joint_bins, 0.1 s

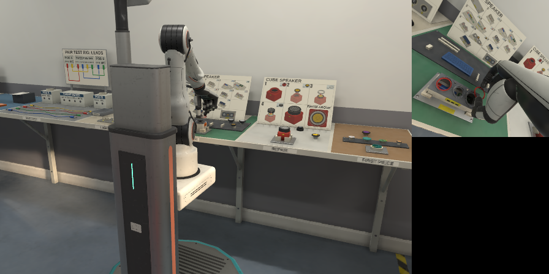R joints -20 -13 131 -36 30 32, 526 140 79, 5 -1 -100, 100 4 5, 17, tips 24 40 154, 24 94 156, 9 63 93, -15 59 83, -31 58 75. Torso joints 350. Base. Camera -1022 -699 493, 85 45 -29, 47 -88 0

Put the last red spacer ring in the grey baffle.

127 127 130 129 126 126 24 128 128 128 128 128 128 128 128 128 128 128 128 128 128 128 128 128 128 128
